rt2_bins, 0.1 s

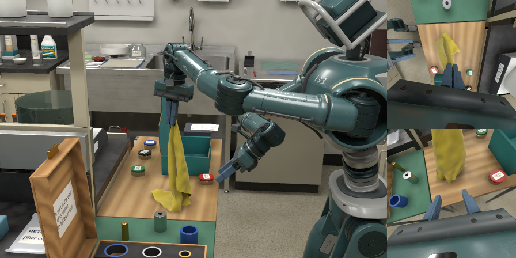R 391 6 111, 72 -6 -69, -9 -100 0, 50. L 549 -10 280, 9 -1 -100, 96 -26 9, 2. Base. Camera 339 1445 760, 9 -94 -33, -100 -10 1

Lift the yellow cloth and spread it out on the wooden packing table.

0 132 127 126 128 130 137 163 136 129 126 124 125 163 255 128 128 128
